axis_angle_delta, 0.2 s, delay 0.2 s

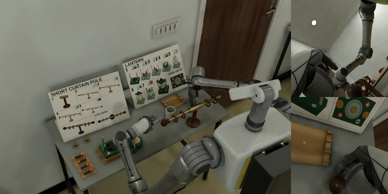R 668 -182 35, -44 13 -89, 81 -37 -45, 52, tips 13 17 134, 26 85 136, 7 85 135, -11 43 72. L 516 164 153, 27 -86 -43, 17 48 -86, 72, tips 9 9 133, 17 -111 135, 6 -47 80, -11 -44 71. Base. Camera -489 763 1441, 65 -34 -68, -45 -89 1

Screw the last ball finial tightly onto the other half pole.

right position: 0.0 0.0 0.0; gripper: 3.7; thumb: 0.1 0.7 0.0; index: 0.0 -1.0 0.0; middle: 0.0 -0.8 0.0; ring: 0.0 0.0 0.0
left position: 0.1 -1.0 1.6; rotation: 0.56 0.70 0.44 12.4; gripper: 4.8; thumb: 0.3 -1.7 0.1; index: 0.0 1.9 0.1; middle: 0.0 0.0 0.0; ring: 0.0 0.0 -0.1
base: 0.0 0.0 0.0
